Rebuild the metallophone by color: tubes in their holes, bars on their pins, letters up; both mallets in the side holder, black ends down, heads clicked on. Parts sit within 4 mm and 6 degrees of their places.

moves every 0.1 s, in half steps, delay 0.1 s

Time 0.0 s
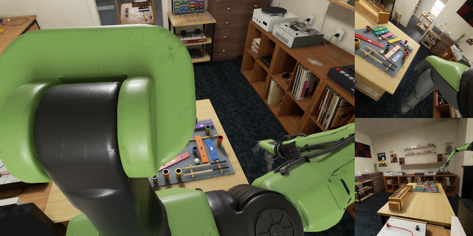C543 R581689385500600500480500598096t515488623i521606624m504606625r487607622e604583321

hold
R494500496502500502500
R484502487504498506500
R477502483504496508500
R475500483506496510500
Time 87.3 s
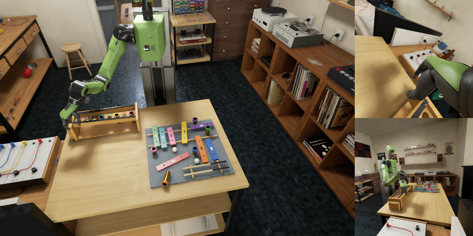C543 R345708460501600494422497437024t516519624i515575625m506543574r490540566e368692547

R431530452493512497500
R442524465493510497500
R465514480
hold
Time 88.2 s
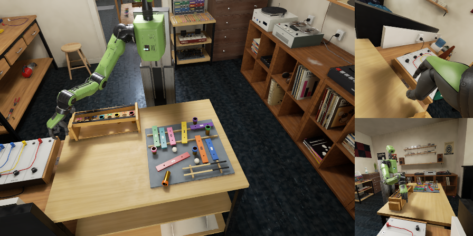C543 R331713450503599490418496443024t516519624i515575625m506543574r490540566e366685540

B500500509
B500500521
B500500533
R504500497 B500500542
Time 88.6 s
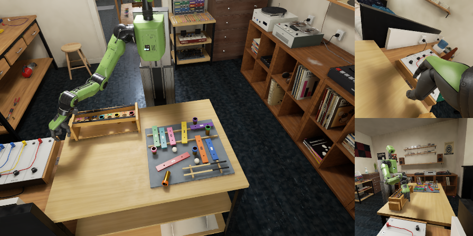C543 R338713446503599490420496440024t516519624i515575625m506543574r490540566e368685537

B500500551
R502500500 B500500559
B500500565
R502500500 B500500571
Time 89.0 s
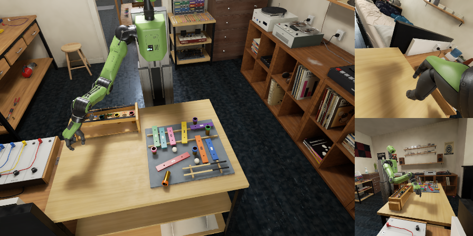C543 R365714429505599491431497428024t516519624i515575625m506543574r490540566e379685526

B500500576
B500500578
B500500580
R502498500500500500500 B500500580
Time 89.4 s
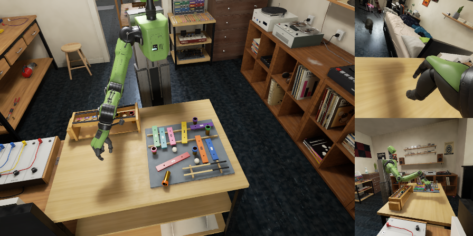C543 R408714415507599492449497414024t516519624i515575625m506543574r490540566e399685512

B500500578
B500500574
B500500570
B500500564
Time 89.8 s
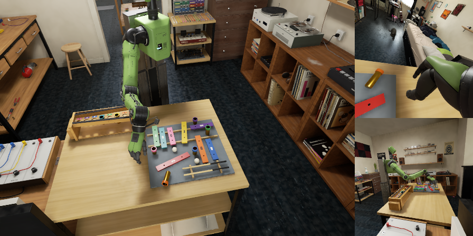C543 R453713410508599494470497405024t516519624i515575625m506543574r490540566e423685503

R499500502 B500500556
B500500548
R498500499 B500500538
R498500499 B500500528
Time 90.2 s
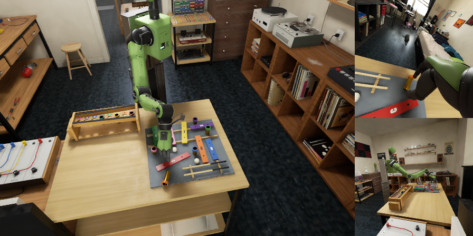C543 R485714414509599495486497401024t516519624i515575625m506543574r490540566e441685500

B500500517
R497500500 B500500508
R497500500500500500500
hold
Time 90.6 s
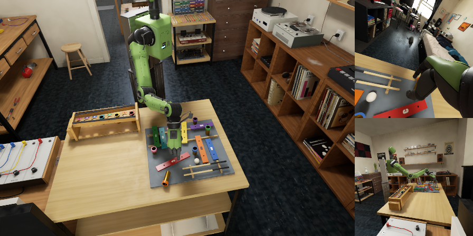C543 R493714415509599496490497401024t516519624i515575625m506543574r490540566e447685499

hold
hold
R490512487500502500500t499496500i500504500
R475526470500506500500t499487500i500512500
R464538456500510500500t499479500i500520500
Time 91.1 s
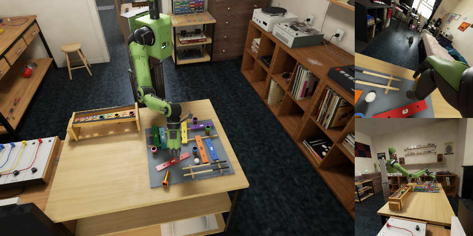C543 R492715414509599496489497401025t515519624i515575625m506543574r490540566e447684499

R457544451498510499500t500479500i500521500
R453548453498510499500
R451544456498510499500
R456536465497508498500
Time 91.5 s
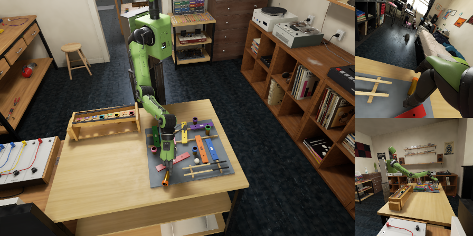C543 R484724404509599495482497402060t515496624i515599626m506544574r490540566e447680496

R466528475497506498500
R479516488498504499500
hold
hold
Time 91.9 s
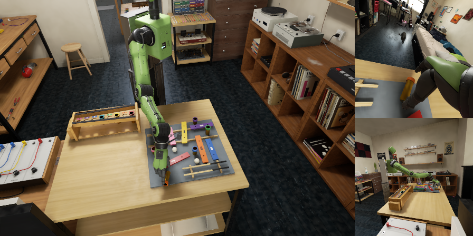C543 R477730398511599494478496403062t515494624i515600626m506544574r490540566e447677493

R499498502
hold
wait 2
R502498501
hold
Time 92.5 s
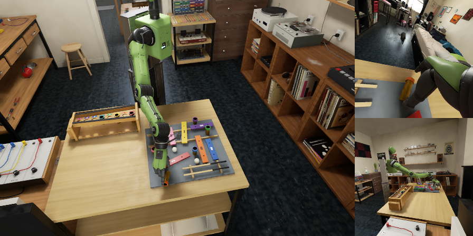C543 R476730398511599493477496403062t515494624i515600626m506544574r490540566e446677493

hold
hold
R502514501
R503526502501498498500
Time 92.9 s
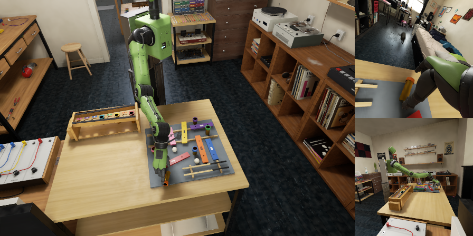C543 R476730398511599493478496403062t515494624i515600626m506544574r490540566e446677493

R502530501
R500528500501500498500
R500526500501500498500
R502522501501500498500
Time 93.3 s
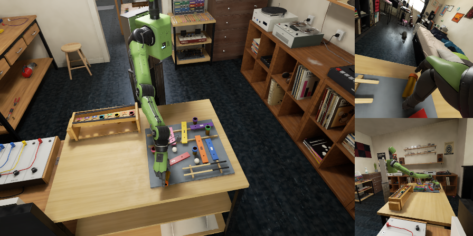C543 R477737399512599495478497402062t515494624i515600626m506544574r490540566e448676493

R500514503
hold
R500500500
hold
